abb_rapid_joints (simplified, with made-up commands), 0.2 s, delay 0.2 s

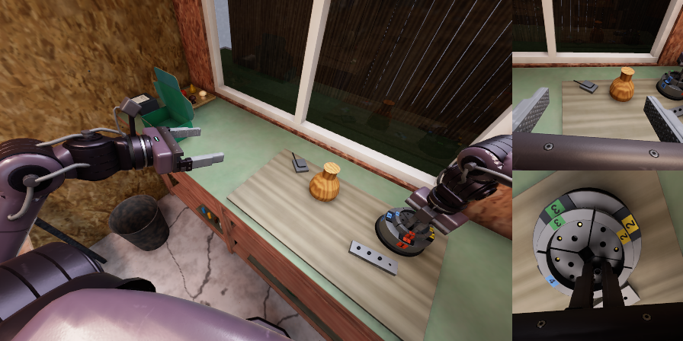R joints 103 43 -119 82 -71 12 -10, 545 -296 100, -1 0 -100, -67 -74 1, 9. L joints -34 44 61 144 -59 9 -100, 421 270 337, 79 -53 -31, -55 -84 4, 110. Torso joints 767. Base. Camera 128 29 637, 63 25 -74, 37 -93 0
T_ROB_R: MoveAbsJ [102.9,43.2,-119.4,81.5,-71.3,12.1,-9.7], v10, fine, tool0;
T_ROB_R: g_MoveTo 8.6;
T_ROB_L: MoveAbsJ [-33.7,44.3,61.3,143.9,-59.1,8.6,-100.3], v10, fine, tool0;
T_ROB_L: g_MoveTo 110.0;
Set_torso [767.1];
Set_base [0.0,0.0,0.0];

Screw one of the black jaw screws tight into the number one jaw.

T_ROB_R: MoveAbsJ [99.9,43.9,-114.6,80.2,-73.9,10.2,42.5], v100, fine, tool0;
T_ROB_R: g_MoveTo 0.1;
T_ROB_L: MoveAbsJ [-33.8,44.3,61.2,143.8,-59.0,8.6,-100.4], v10, fine, tool0;
